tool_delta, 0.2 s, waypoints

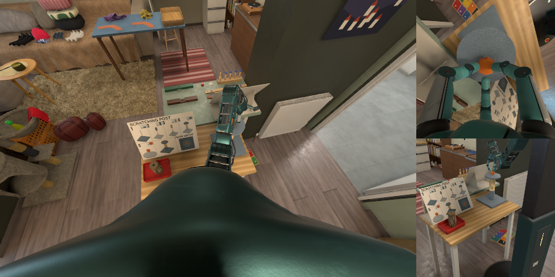R 153 643 502, 0 100 0, -77 0 -64, 27, tips 0 -23 152, 19 11 152, -19 11 152. Base. Camera 971, 0 87 50, 100 0 0

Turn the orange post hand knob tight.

R501501508499500469502t500499500i501501500m499500500
